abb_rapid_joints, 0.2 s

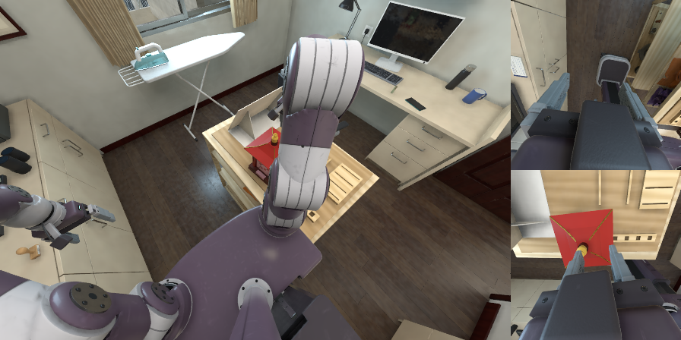R joints 45 -3 22 107 -6 47 37, 291 -441 361, 3 -14 -99, -98 -20 0, 49. L joints 17 10 19 108 0 44 -17, 392 292 302, 0 0 -100, 0 -100 0, 94. Torso joints 843. Base. Head -38 60. Camera -6 -40 852, 39 -31 -87, -61 -79 0
T_ROB_R: MoveAbsJ [44.9,-3.0,21.7,107.3,-5.8,47.3,37.2], vmax, fine, tool0;
T_ROB_R: g_MoveTo 48.6;
T_ROB_L: MoveAbsJ [17.1,9.6,18.6,107.6,-0.1,44.0,-17.2], vmax, fine, tool0;
T_ROB_L: g_MoveTo 94.0;
Set_torso [842.5];
Set_base [0.0,0.0,0.0];
Set_head [-37.9,59.9];

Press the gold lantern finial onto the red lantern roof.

T_ROB_R: MoveAbsJ [54.5,-3.3,21.8,107.7,-5.6,47.4,35.5], vmax, fine, tool0;
T_ROB_L: MoveAbsJ [17.1,9.6,18.6,107.6,-0.1,43.9,-17.2], vmax, fine, tool0;
Set_base [0.0,-0.1,0.0];
Set_head [-37.8,59.9];
